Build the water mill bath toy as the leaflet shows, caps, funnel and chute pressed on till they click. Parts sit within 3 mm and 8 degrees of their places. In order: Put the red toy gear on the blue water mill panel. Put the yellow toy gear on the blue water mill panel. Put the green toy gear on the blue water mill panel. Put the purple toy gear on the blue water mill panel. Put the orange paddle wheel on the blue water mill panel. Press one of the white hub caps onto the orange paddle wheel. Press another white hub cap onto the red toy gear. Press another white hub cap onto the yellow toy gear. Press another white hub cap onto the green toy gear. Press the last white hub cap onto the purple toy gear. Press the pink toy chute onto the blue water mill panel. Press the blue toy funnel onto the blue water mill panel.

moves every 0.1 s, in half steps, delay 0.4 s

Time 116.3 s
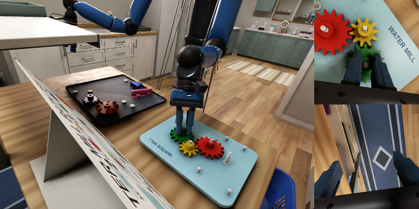C531 R381567496483598493430493571094e465532522 L531584350500588453400500499021e572537445

L500482500
L499468502500502500505
L486460509500506500500
L466460519503510500500
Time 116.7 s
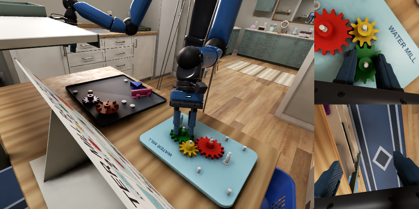C531 R381567496483598493430493571094e465532522 L531585350500588453400500499035e572537446

L438470533503518500500
L417484545503524500500
L408492553504528498500
L405494554503530500500
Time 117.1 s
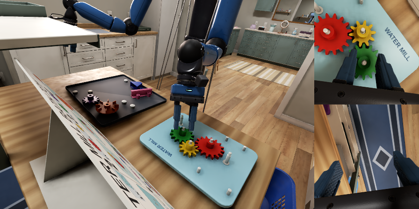C531 R381567496483598493430493571094e465532522 L530579350499588453400500501040e572537446

L405498554502530501500
L406502552502530501500
L406506552502530501500
L405508554500528503500
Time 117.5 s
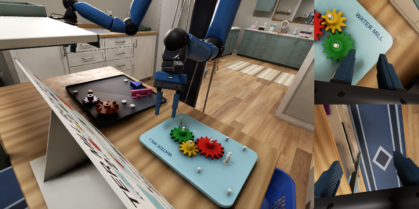C531 R381567496483598493430493571094e465532522 L511574361491589456402501520040e567536446

L403508553500528503500
L406510552500530503500
L405512551498530503500
L405514551496530505500
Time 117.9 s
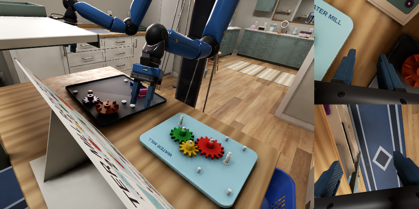C531 R381567496483598493430493571094e465532522 L492575371483590459408500539040e563535446

L406514552496530505500
L407512551496528505500
L410512547496526505500
L415512544496526505500
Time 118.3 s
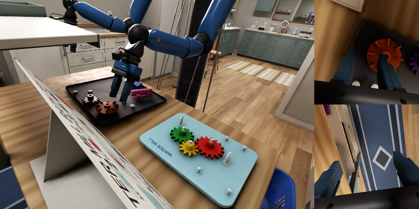C531 R381567496483598493430493571094e465532521 L471577383473589463419500559040e555533446

L435510534498520503500
L460506520498512503500
L483502510499506502500
L496500502
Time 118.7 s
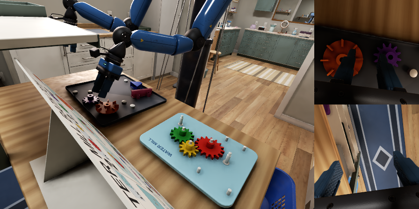C531 R381567496483598493430493571094e465532522 L448581396462587468435500576040e542528446

hold
hold
hold
hold
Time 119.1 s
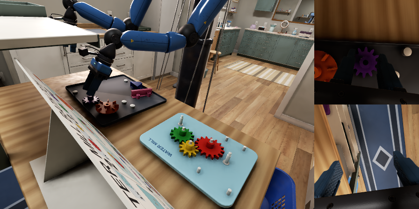C531 R381567496483598493430493571094e465532522 L440582400459586470442500581040e539526446

L500510500
L500520500499500502500
L501524498
L503524500
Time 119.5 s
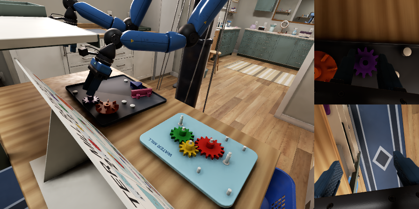C531 R381567496483598493430493571094e465532522 L440582400458586470442500581040e539526446

L500514500
hold
hold
L502498501500502500460
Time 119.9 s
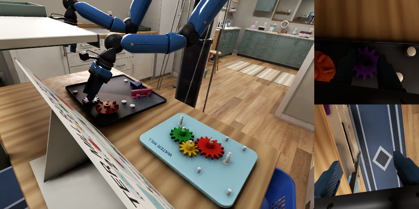C531 R381567496483598493430493571094e465532522 L440587399458586470442500581040e539526446

hold
hold
hold
hold
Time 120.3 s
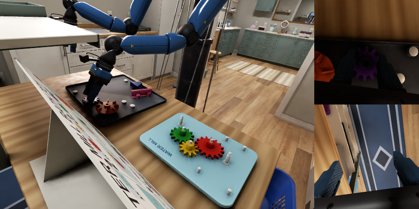C531 R381567496483598493430493571094e465532522 L440588400458586470442500581040e539526446

hold
hold
hold
L500486500
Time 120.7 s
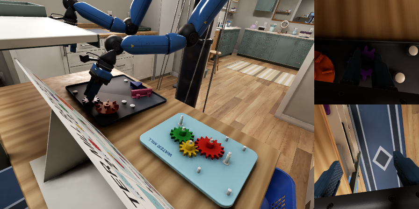C531 R381567496483598493430493571094e465532522 L440588400458586470442500582023e539526446

L503470500500498500500
L512456497500496500500
L527452490500494500500
L554464481501486498500
L579480474501480498500
L593486469501476498500
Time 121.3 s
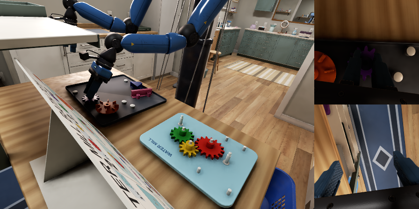C531 R381567496483598493430493571094e465532522 L440585399458586470442500581023e539526446

L597486467501474498500
L598486466501474498500
L599486464500474497500
L599488464500474497500
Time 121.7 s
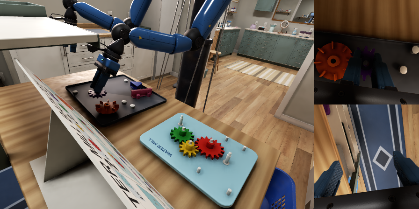C531 R381567496483598493430493571094e465532522 L451577396461586467435500576023e548531447

L599490464501474498500
L600490462501474498500
L600492462498474499500
L600494462498472499500
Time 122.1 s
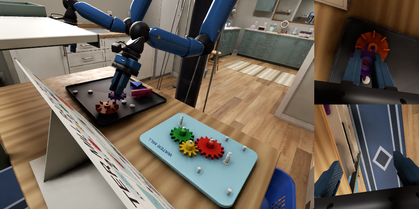C531 R381567496483598493430493571094e465532522 L473573388469587461421500562023e560535450

L600496462498472499500
L599498461497474500500
L597504463497474500500
L593506465497476500500
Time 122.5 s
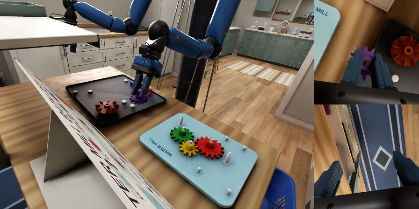C531 R381567496483598493430493571094e465532522 L497571379478587455410500543023e572538454

L587508467496478499500
L566506475497482500500
L542504484498488499500
L519502492
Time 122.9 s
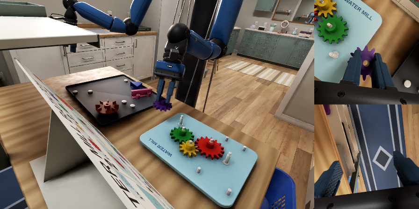C531 R381567496483598493430493571094e465532522 L519571371487586451403500524023e579539459

hold
hold
hold
L499508502
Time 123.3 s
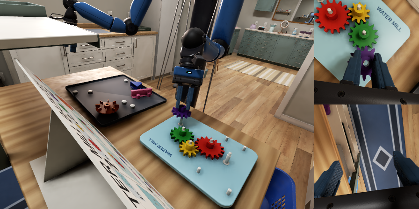C531 R381567496483598493430493571094e465532522 L531572367493585449401500514023e581539460

L499518502502500501500
L499522502
L500522500
L500526500
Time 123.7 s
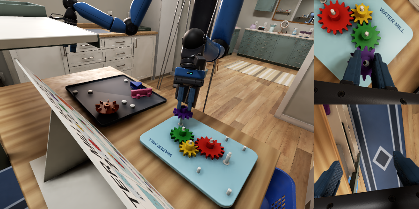C531 R381567496483598493430493571094e465532522 L532573366493585448401500513023e581539460

L500530500
L500528500
L500524500
L499516502
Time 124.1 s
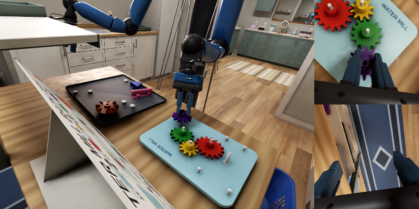C531 R381567496483598493430493571094e465532521 L532579366493586449401500513023e581539461

hold
hold
L500504500502500501512
hold
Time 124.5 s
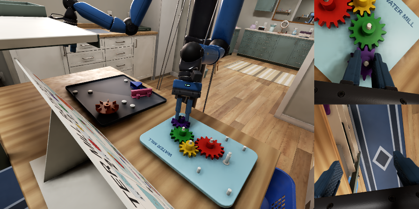C531 R381567496483598493430493571094e465532521 L532584366493586449401500513023e582539462

L500502500500500500500
hold
L500492500
L502478501
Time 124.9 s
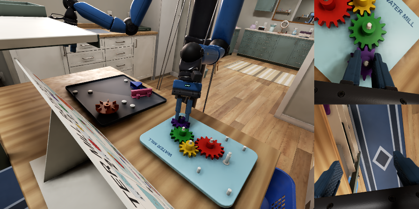C531 R381567496483598493430493571094e465532522 L532584366493586449401499513024e582539462

L492466504500502500500
L478458506500504500500
L454464511500510500496
L427478518500516500500
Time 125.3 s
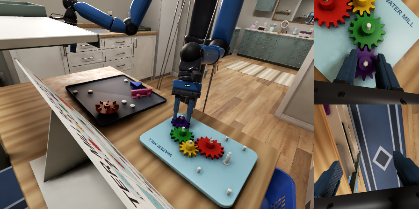C531 R381567496483598493430493571094e465532522 L532583366493586449401500513035e582539462

L410490523500518500500
L404496526500520500500
L402500527499522502500
L404504526499522502500
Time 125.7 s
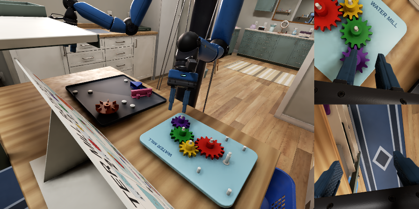C531 R381567496483598493430493571094e465532522 L522575369489585449402500521035e579539459

L404508526499520502500
L401512526498520503500
L404516526498522503500
L404518526498522503500
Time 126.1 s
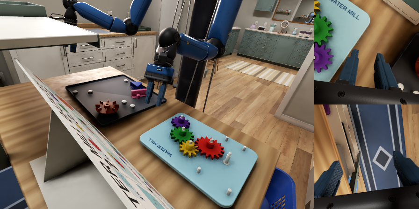C531 R381567496483598493430493571094e465532522 L503575374482585451406500534031e574538455

L406516525498520503500
L410516523496518502500
L427514518496516502500
L450510513498512503500
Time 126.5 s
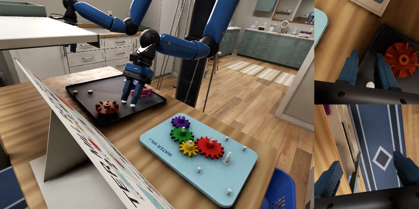C531 R381567496483598493430493571094e465532522 L479578380473584453413500550031e562536450

L474506508
hold
hold
L501500498
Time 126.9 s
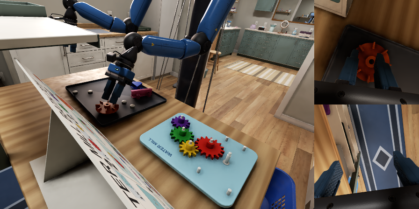C531 R381567496483598493430493571094e465532522 L464581384467582454419500559031e555533448

L498500499500502500500
hold
hold
L501508498500498500500
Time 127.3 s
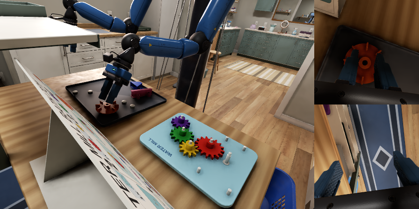C531 R381567496483598493430493571094e465532522 L462582385466582454420500560031e553533448

L501516498
L501520498499498502500
L500518500
L502512501
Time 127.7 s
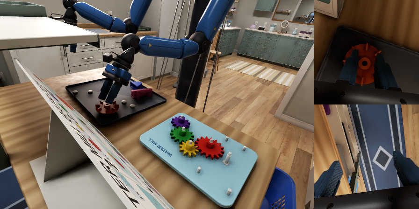C531 R381567496483598493430493571094e465532522 L461582385465582454420500560031e553533448

hold
hold
L500498500500500500469
hold
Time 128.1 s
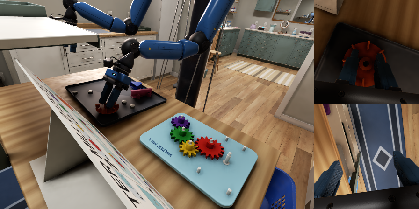C531 R381567496483598493430493571094e465532522 L461586385466582454419500559031e553533448

hold
L500500500
hold
hold
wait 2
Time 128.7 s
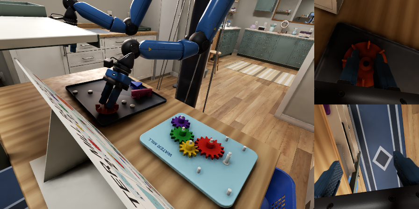C531 R381567496483598493430493571094e465532522 L461586385466582454419500559024e553533448

L500484500
L504466498
L514454491501498498500
L532452481501494498500
L557458467500488500500
L579470454500484500500
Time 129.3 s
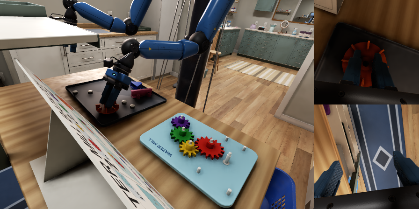C531 R381567496483598493430493571094e465532522 L461584384466582454419500559023e553533448

L589476447501484498500
L592478444500482497500
L591478445500482497500
L591480445498482499500
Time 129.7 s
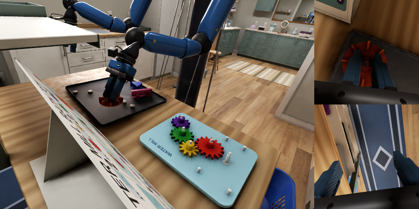C531 R381567496483598493430493571094e465532522 L471575379469582452416500554023e559534448

L592484447500482500500
L593488445500482500500
L593490445498480499500
L593494445498480499500
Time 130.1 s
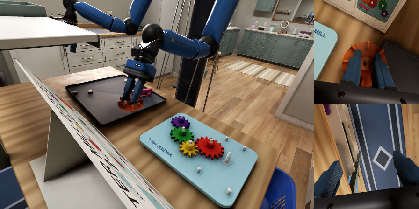C531 R381567496483598493430493571094e465532522 L488570368475583449410500544023e564536448

L593498445500482500500
L593500445500482500500
L593504445498482499500
L591506445498482499500
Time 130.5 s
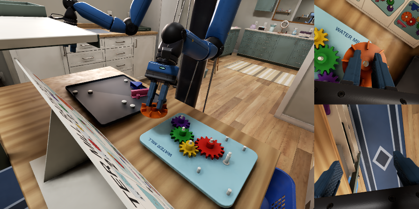C531 R381567496483598493430493571094e465532522 L509567356482582446405500531023e570537447

L593508445500480500500
L592510447500482500500
L588510449498482499500
L583510452498484499500
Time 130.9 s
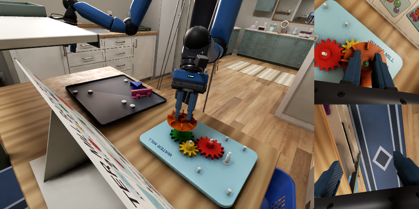C531 R381567496483598493430493571094e465532522 L532568342491582444401500516023e574537444

L563508465498488499500
L540506477497492500500
L518502489
L506500499500498500500
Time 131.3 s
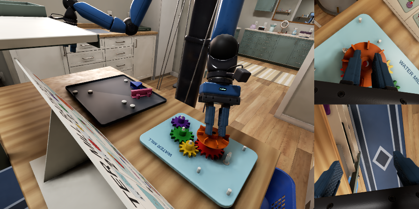C531 R381567496483598493430493571094e465532522 L550570332497582443400500504023e575536440

hold
hold
L497506500
L496516502
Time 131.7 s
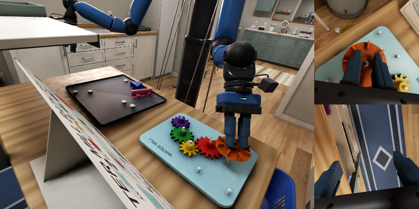C531 R381567496483598493430493571094e465532522 L560572326501582442400500498023e577535437

L499520502
L500522503
L502526501
L500530500
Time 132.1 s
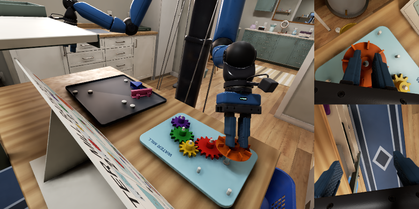C531 R381567496483598493430493571094e465532522 L559572326501582442400500497023e577535437

L500530500
L499526502
L499514502
hold
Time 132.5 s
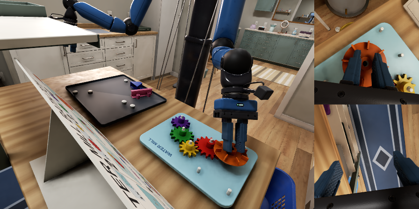C531 R381567496483598493430493571094e465532521 L560577326502582442400500497023e577535438

hold
L500502500500500500510
L500502500500500500506
hold
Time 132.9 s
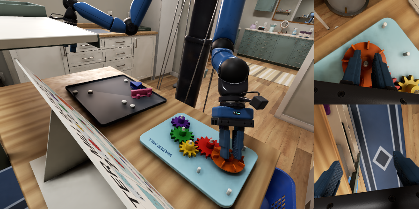C531 R381567496483598493430493571094e465532521 L559582326502582442400500497023e577535438

hold
hold
hold
hold
hold
